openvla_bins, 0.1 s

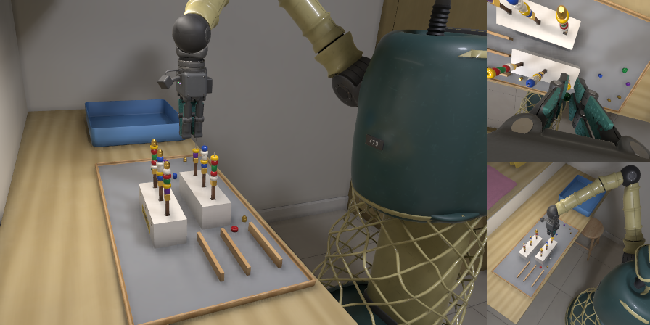R -133 -83 983, -6 92 38, -40 -37 84, 13. Camera 499, 6 -92 -38

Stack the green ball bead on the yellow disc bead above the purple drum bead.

128 130 129 128 128 128 0
